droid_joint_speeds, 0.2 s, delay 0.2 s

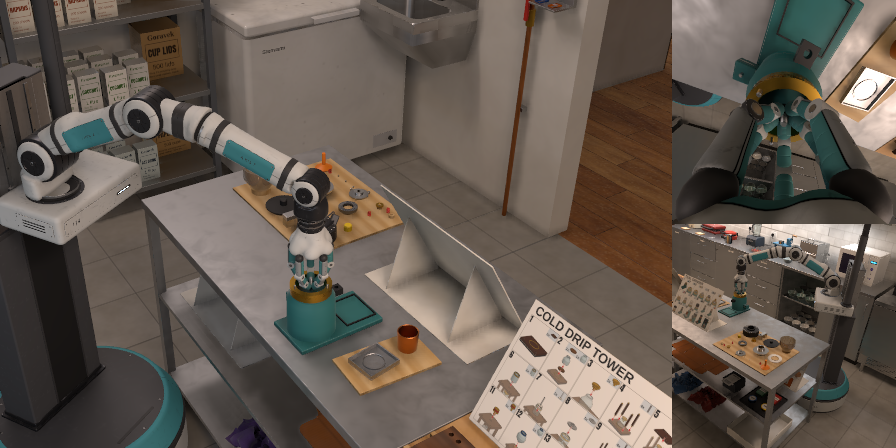R joints -5 55 56 0 69 65, 762 64 935, -1 0 -100, 50 -87 0, 12, tips 0 -13 147, 14 -4 147, 9 11 148, -8 12 148, -14 -5 148. Torso joints 662. Base. Camera 1539 -1377 2146, -37 75 -54, 89 45 1

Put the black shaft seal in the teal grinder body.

[0.00, 0.01, -0.01, 0.00, 0.00, 0.00, 0.95, 0.000, -0.054, 0.017, 0.058, -0.018, 0.025, 0.040, 0.053, 0.027, -0.040, 0.053, 0.027, -0.058, -0.019, 0.026, 0.000, 0.000, 0.000, 0.00]
